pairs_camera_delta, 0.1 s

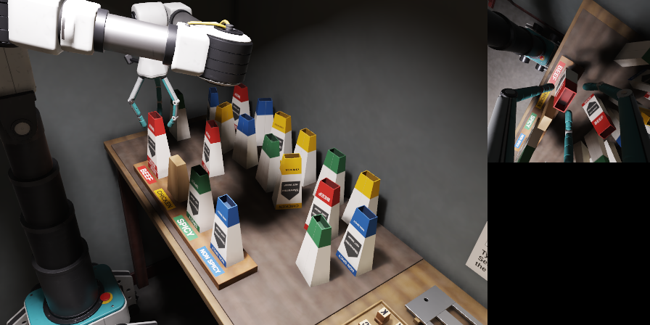R -251 -123 1217, -4 82 58, 84 -29 46, 68, tips 0 -41 200, 35 20 199, -35 20 199. Base. Camera 1616, 3 -82 -58

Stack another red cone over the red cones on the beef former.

position x=+1 y=-28 z=-20 grip=+1 thumb thumb_x=+0 thumb_y=+0 thumb_z=+0 index index_x=+1 index_y=+0 index_z=+0 middle middle_x=-1 middle_y=+0 middle_z=+0 | base forward=+0 left=+0 turn_left=+0.0
